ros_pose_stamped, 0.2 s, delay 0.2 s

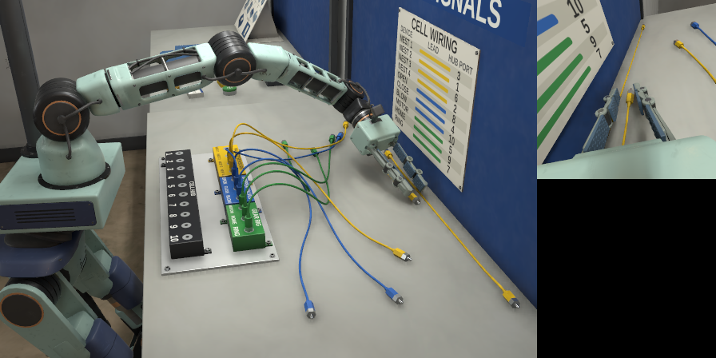R 769 42 39, 43 -75 -50, -87 -50 1, 33. Base. Camera 414 -1180 687, 2 89 -45, 100 -4 -3
pose: {position: {x: 0.7694, y: 0.0424, z: 0.0390}, orientation: {x: 0.751, y: -0.433, z: 0.430, w: 0.252}}
gripper: {position: 0.0326}
base: {forward: 0.0000, left: 0.0000, turn_left: 0.000}

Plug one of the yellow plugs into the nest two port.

pose: {position: {x: 0.7698, y: 0.0424, z: 0.0188}, orientation: {x: 0.750, y: -0.435, z: 0.429, w: 0.253}}
base: {forward: -0.0001, left: 0.0000, turn_left: 0.000}
